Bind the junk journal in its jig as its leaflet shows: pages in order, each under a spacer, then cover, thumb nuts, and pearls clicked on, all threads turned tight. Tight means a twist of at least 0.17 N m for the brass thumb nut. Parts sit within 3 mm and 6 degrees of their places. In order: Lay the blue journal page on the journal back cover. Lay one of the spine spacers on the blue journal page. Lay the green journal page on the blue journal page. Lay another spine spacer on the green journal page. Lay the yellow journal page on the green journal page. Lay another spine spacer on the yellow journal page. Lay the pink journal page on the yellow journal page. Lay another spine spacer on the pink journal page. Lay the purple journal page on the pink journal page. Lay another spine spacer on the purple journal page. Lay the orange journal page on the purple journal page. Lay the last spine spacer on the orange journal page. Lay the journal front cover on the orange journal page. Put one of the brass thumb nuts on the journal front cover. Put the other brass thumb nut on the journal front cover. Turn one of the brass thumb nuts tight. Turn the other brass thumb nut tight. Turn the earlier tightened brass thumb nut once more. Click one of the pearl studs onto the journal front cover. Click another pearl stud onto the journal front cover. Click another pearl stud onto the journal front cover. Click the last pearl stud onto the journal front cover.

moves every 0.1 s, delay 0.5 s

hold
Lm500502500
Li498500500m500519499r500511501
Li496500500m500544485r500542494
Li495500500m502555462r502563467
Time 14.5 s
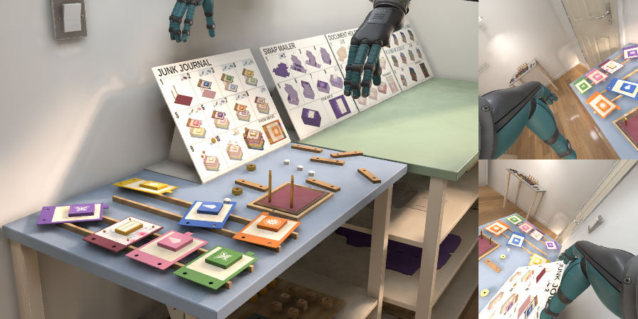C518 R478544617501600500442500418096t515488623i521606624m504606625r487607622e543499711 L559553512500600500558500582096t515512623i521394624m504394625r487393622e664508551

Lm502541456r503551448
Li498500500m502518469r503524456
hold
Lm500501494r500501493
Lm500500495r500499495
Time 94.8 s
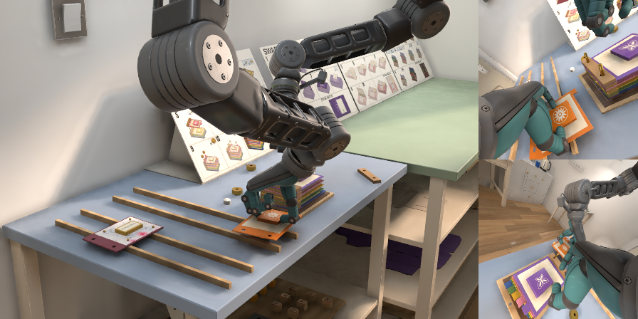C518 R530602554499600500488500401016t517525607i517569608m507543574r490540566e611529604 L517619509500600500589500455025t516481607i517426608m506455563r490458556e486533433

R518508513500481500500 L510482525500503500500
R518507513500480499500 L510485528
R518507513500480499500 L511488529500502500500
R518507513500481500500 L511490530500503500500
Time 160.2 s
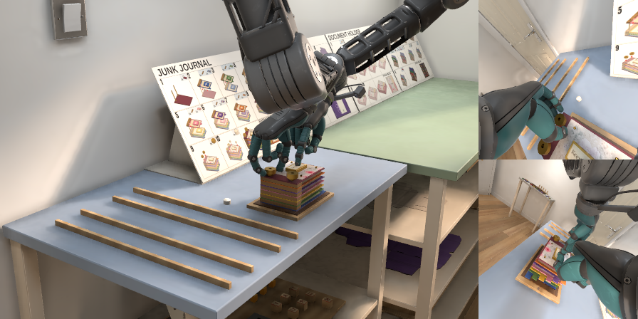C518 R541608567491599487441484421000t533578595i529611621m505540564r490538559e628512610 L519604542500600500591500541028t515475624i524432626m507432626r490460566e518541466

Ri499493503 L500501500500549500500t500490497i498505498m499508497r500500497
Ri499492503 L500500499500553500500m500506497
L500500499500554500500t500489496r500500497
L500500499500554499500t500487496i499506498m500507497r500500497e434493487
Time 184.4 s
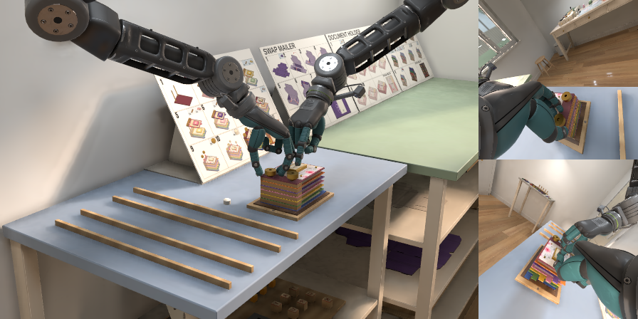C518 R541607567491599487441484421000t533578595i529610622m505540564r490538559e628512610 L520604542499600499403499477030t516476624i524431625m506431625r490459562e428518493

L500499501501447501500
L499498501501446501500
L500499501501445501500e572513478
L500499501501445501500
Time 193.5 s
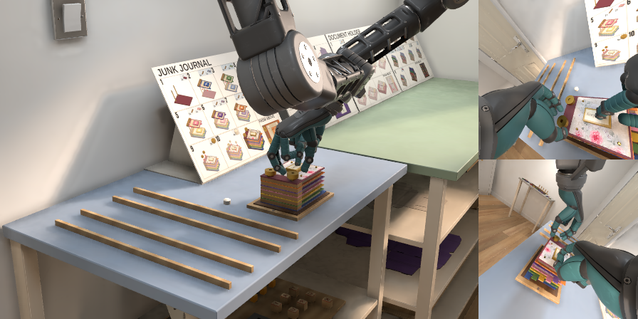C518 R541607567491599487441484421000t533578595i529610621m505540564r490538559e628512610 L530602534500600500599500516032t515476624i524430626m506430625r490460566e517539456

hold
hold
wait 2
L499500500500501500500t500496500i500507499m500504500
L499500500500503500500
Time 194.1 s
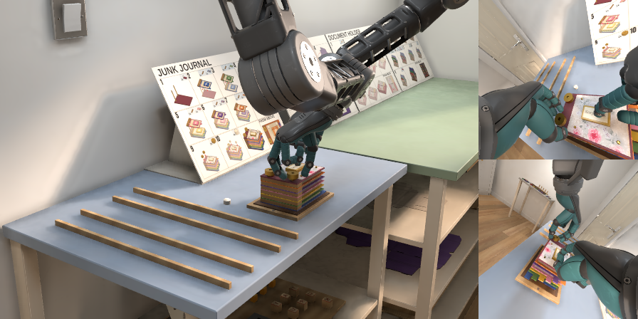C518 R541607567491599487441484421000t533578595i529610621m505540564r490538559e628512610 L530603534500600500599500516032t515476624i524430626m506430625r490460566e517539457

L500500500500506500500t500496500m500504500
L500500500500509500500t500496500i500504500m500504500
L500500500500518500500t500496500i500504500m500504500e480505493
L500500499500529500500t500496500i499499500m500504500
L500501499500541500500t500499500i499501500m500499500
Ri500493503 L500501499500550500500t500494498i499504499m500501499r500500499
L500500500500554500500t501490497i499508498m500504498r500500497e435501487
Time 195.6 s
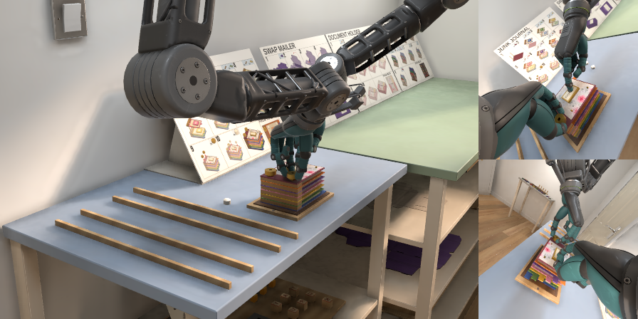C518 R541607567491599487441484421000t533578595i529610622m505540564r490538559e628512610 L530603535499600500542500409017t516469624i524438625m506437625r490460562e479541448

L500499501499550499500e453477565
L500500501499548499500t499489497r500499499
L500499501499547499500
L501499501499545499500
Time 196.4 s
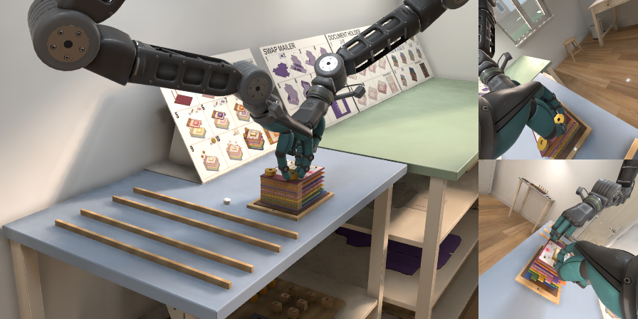C518 R541607567491599487441484421000t533578595i529610621m505540564r490538559e628512610 L530603535499600501413500451017t515469624i524438625m506437625r490458557e434527480

L500500500499537500500e519498524
L501500500499540500500e518517505
L501500500499547500500e522531496
L502500500500549500500e528533497
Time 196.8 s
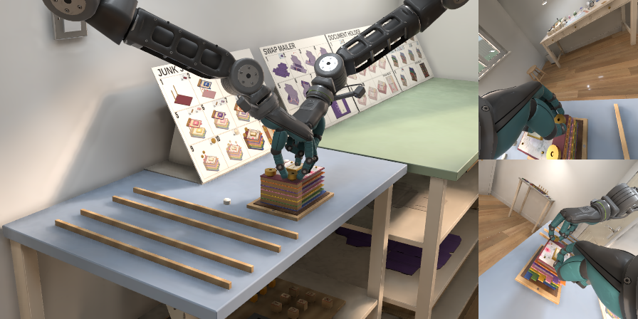C518 R541607567491599487441484421000t533578595i529610621m505540564r490538559e628512610 L531603534500600501400500507017t515469624i524439625m506437625r489457556e431510516

L502500500500541500500e527527499
Ri499493503 L502500500500529500500e521518500
L501500500500515501500
hold
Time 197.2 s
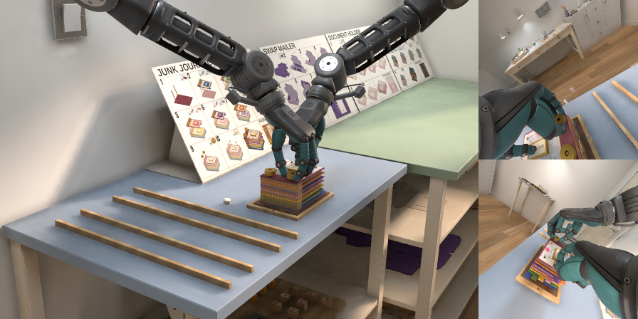C518 R541607567491599487441484421000t533578595i529610621m505540564r490538559e628512610 L530603534500600500418500558016t515469624i524439625m506437625r489457556e439507529

hold
Ri499494502 L501500499500500500500t498492497i500502499m499504498
Lt498492498
hold
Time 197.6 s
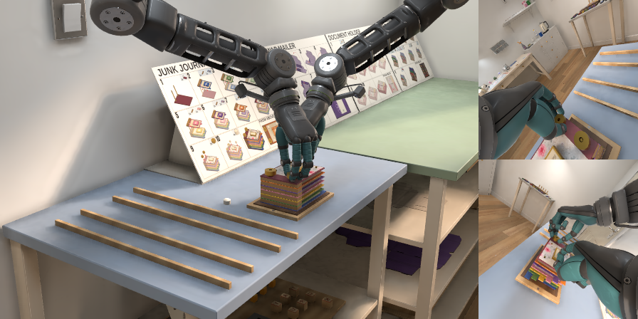C518 R541607567491599487441484421000t533578595i529610621m505540564r490538559e628512610 L531603534501600500458500591017t515469624i524439625m507437625r489457556e448518527

hold
Ri499493502 L501499500500499500500t499494498i500501500m500502499e500503496
L502499501500497500500t500499500i500501500m500501500e498508490
L501499500500486500500t500502500i500498500m500498500e491511479
L500500500500473500500t500504500i500496500m500496500
L499500500500460500500
L499500500501451500500
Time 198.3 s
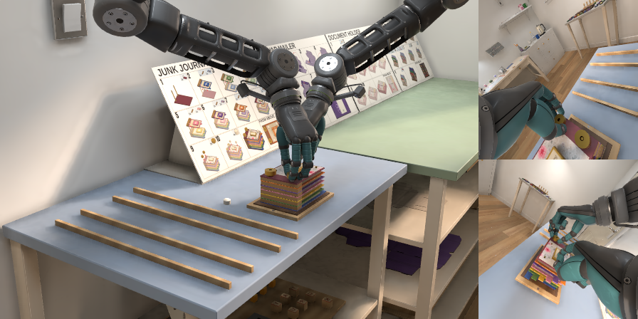C518 R541607567491599487442484420000t533578595i529610621m505540564r490538559e628512610 L531603534500600500459500591017t515470624i524439625m506437624r489457556e449518528

L499500499501446500500t500501500i500498500m500499500r500501503
L500500499500445500500t500501500i500497500m500499500r500501505
L500500499500445500500r501501505
L501500499501445500500m501499500r501501506
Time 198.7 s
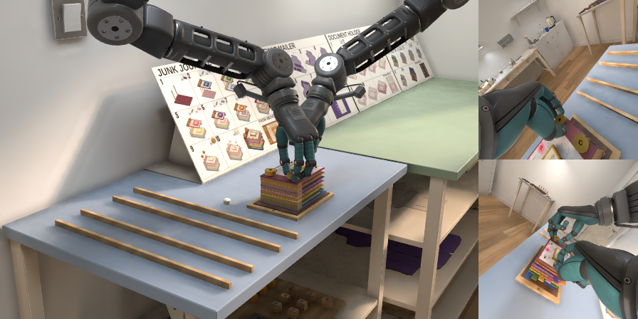C518 R541607567491599487442484421000t533578595i529610621m505540564r490538559e628512610 L531603534500600500442500582022t515473624i524437625m506435625r489457556e446522521

L501500499501447500500
L501500499501449500500r500501504
L500500500501450500500
L500500499501450500500
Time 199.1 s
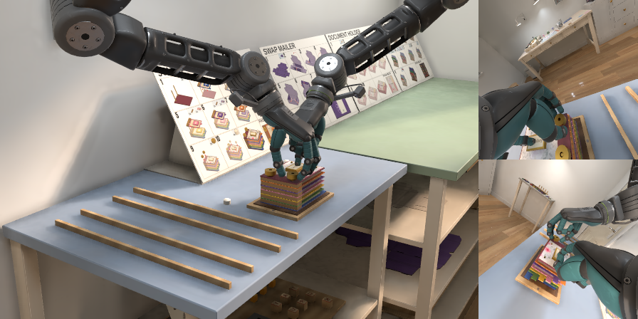C518 R541607567491599487442484421000t533578595i529610621m505540564r490538559e628512610 L530603535499600500403499523027t515474624i524433625m506432625r489458558e436524500

L500500500501449501500
L500500500501448501500
L500501500501446501500
L500501499500445501500e577501466
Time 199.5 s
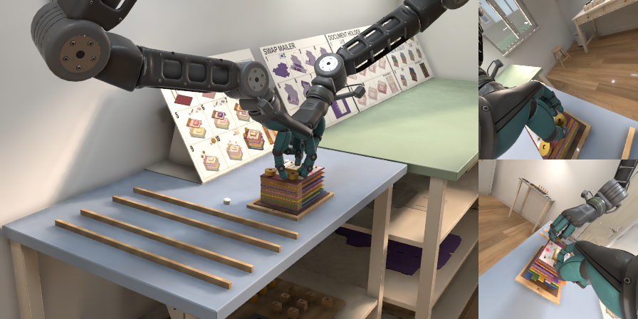C518 R541607567491599487442484421000t533578595i529610621m505540564r490538559e628512610 L531603535500600499413500451028t515475624i524432625m507431625r490459565e440531472

L501500499500445502500
L500500501500445502500e577498492
L501500500500444502500
L500500501500444502500e566498515
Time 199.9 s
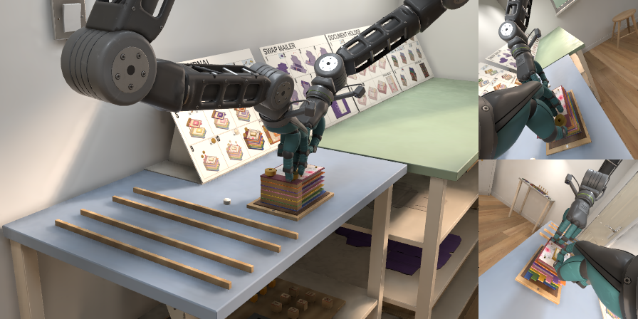C518 R541607567491599486442484421000t533578595i529610621m505540564r490538559e628512610 L530603535501600499467500406028t515475624i524432625m507431625r490460566e461535446

L501500500500444501500
L500499501500445501500e558496530
L501500500499445501500e552496535
L500500500499444501500e530506543
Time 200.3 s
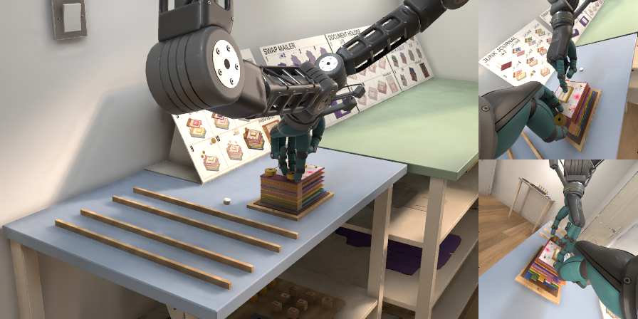C518 R541607567491599486442484421000t533578595i528610621m505540564r490538559e628512610 L530604534501600499542499409028t515475624i524432625m507431625r490460566e492535435

L500500500499450501500e511512542
Ri500493503 L500499501499461501500e501512535
L500499500499475500500e499507523
L500500500499488500500
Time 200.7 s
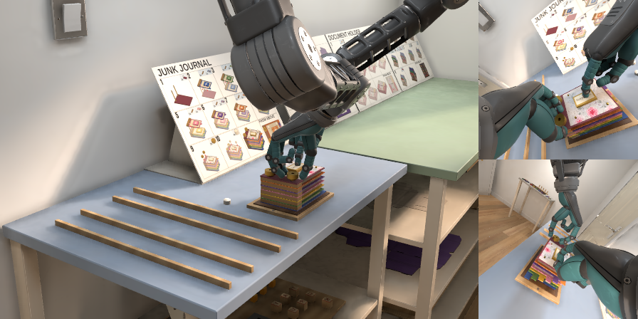C518 R541607567491599487442484421000t533578595i529610621m505540564r490538559e628512610 L530604534501600500594499465028t515475624i524432625m507431625r490460566e517533442

hold
Ri499494502
hold
hold
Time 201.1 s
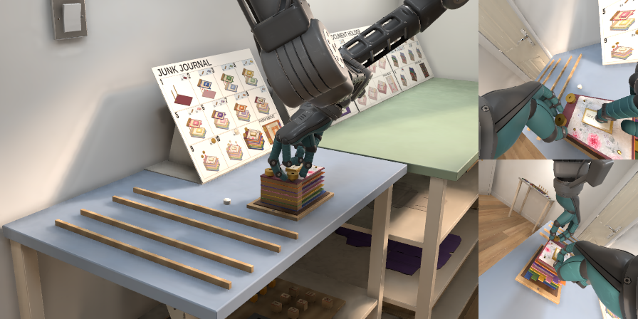C518 R541607567491599487441484421000t533578595i529610621m505540564r490538559e628512610 L530604534500600501595500532028t515475624i524432625m507431625r490460566e525536457

hold
Ri500493502 L501499500500501499500t500496500i500503500m500504500e495503500
L501499501500503499500e491505500
L500500500500506500500t500496500i500503500e487507500
L500500500500509500500t500496500i500503500m500504500
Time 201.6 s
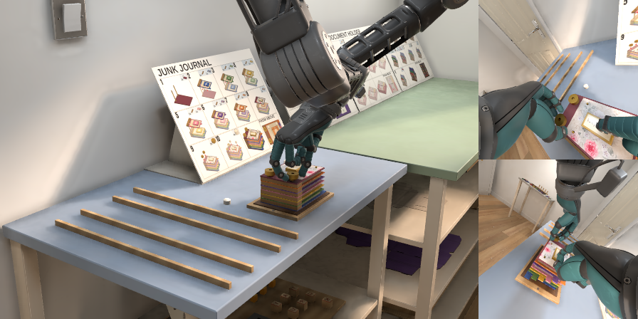C518 R541607567491599487442484421000t533578595i529610621m505540564r490538559e628512610 L530604534500600500591500541028t515475624i524432625m507431625r490460566e525537460

L500500500500518500500i500503500m500501500
Ri499493502 L500500500500528500500t500501500i500504500m500499500
L500501499500541500500i500501500
L500501499500550500500t500495499i499501500m500503500
L500500498500554500500t500488497i499503499m499506499r500500497
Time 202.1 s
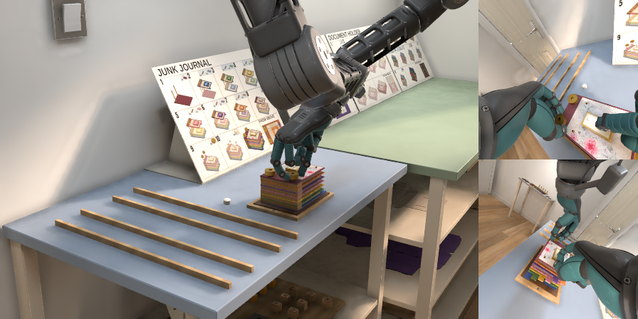C518 R541607567491599487441484421000t533578595i529610621m505540564r490538559e628512610 L530603534500600500593500537022t515471624i524434625m507435625r490460566e522539460

L500500499500555499500t501485496i499506498m499508498
L500500500500555499500t500487496i499506498r500500497e433498489
L499500500501555499500i499506498m500507497r500500497
Ri499493503 L499500500501555499500
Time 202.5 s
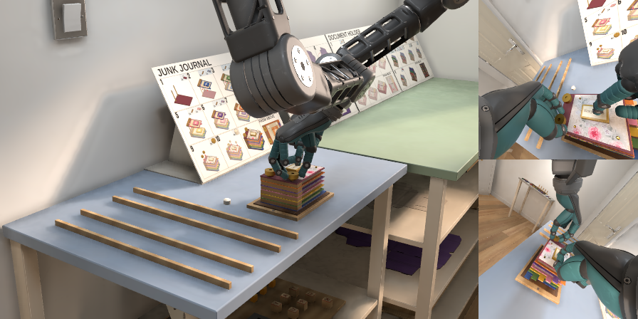C518 R541607567491599487441484421000t533578595i529610621m505540564r490538559e628512610 L530603535500600500600500501021t516472624i524437625m507435625r490460566e512541455

L499500500500555499500r500500497e433489508
L500500500500555499500t499488496r500499497
L500500500500555499500e437485528
L500500500500554499500
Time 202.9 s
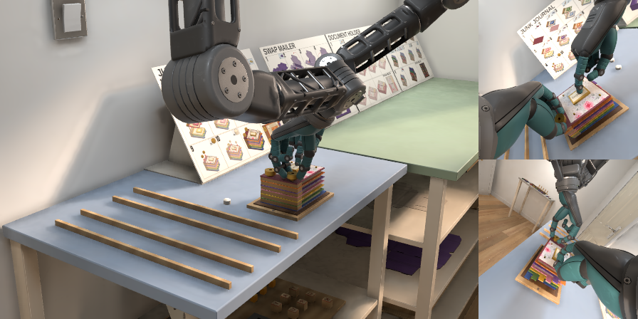C518 R541607567491599487441484421000t533578595i529610621m505540564r490538559e628512610 L530603534500600499572500430016t516468624i524437625m506436625r490460563e488542449

L500500501500553499500t499488497r500499498
L500500501499550499500e452479560
L500499501499548499500
L501499501499546499500
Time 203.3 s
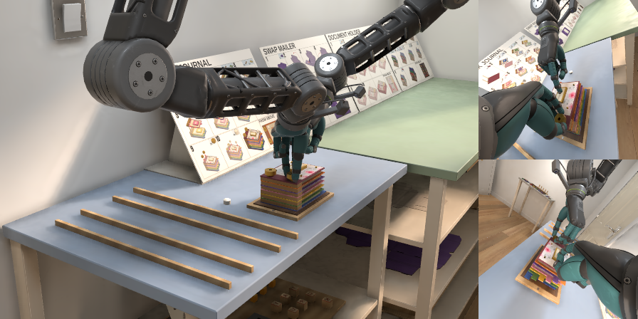C518 R541607567491599487441484421000t533578595i529610621m505540564r490538559e628512610 L530604535499600500502500400016t516468624i524438625m506437625r490459559e461538452

Ri499493502 L501499501499546499500
L501499501499545499500e488455601
L501500501499542499500
L500500501499538500500e517451591
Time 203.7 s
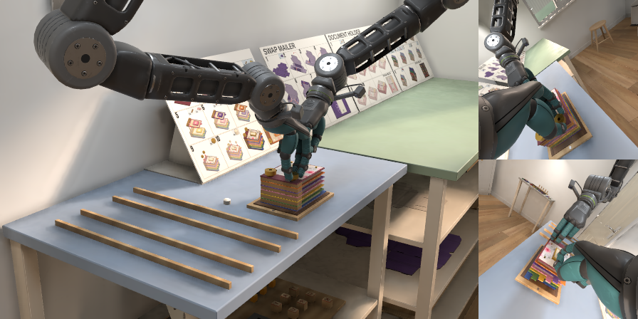C518 R541607567491599487442484421000t533578595i529610622m505540564r490538559e628512610 L530603535499600501433500426016t516468624i524438625m506436625r490458557e440530470

L500500501499536501500e522467563
L500500501499536501500e521488535
L501500500499538500500e518508512
L502500500499538500500e516521500
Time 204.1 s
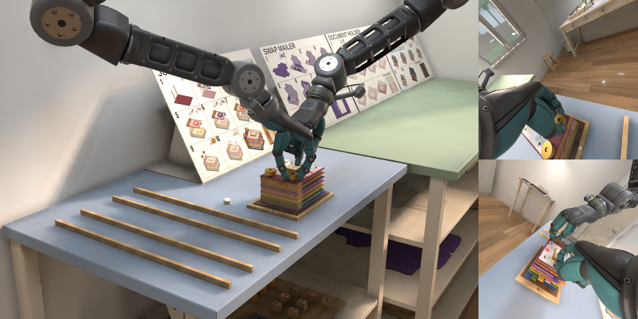C518 R541607567491599487442484421000t533578595i529610621m505540564r490538559e628512610 L531603534500600501402500481016t515469624i524439624m506437625r490458556e430517504

L502500500499534500500e516524496
L501500500499528500500e515520498
L501500499499517500500t498487496i499504499r500499499
hold
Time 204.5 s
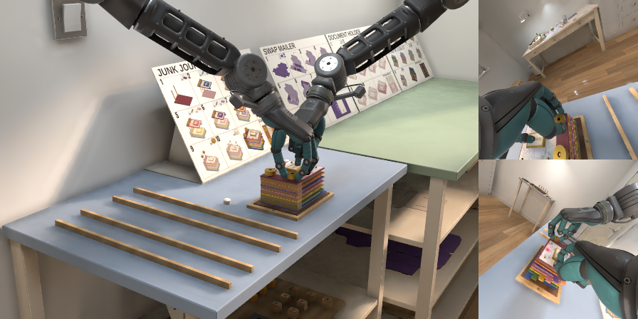C518 R541607567491599487441484421000t533578595i529610621m505540564r490538559e628512610 L530603534499600501406499533016t515468624i524438625m506436625r490458556e437504530

hold
Lt499488496
L502500500501499500500t500494499i500502500m500503499e499503495
L502500500501497500500t501500500i500499500m500499500e497507489
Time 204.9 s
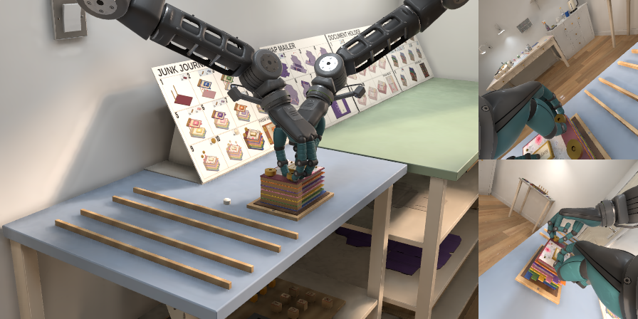C518 R541607567491599487442484421000t533578595i529610621m505540564r490538559e628512610 L530603534500600500431500573016t516468624i524438624m506436625r490458556e443512529

L501499500500486500500t500502500i500497500m500497500e489516472
L501500500500473500500t500504500i500495500m500495500e482518458
Ri499492503 L500501499500458500500i500496500
L499500499501449500500i500498500m500498500
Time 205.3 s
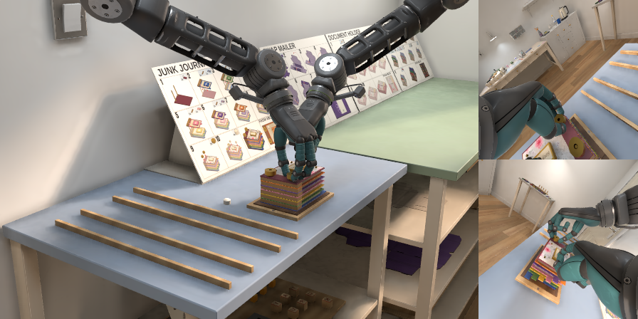C518 R541607567491599487442484421000t533578595i529610621m505540564r490538559e628512610 L530603534500600499436500576016t515469624i523438625m506436625r490457555e444512530

L499500500501444500500
L501499499501444500500t500502500i500499500r500502504
L502500499500446499500r500501505
L502500500501449499500i500498500r500501505
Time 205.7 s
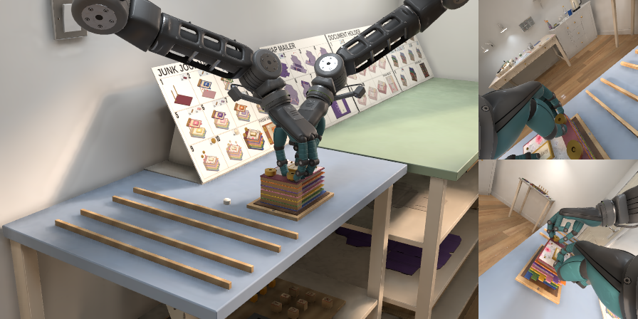C518 R541607567491599487442484421000t533578595i529610621m505540564r490538559e628512610 L531603535500600500422500563023t515472625i524435625m506434625r490457555e440518520

L501500501501451500500m501499500r500501506
L500499500501451501500r500501505
L500500500501450501500r500501504
Ri500493502 L500500500501448501500
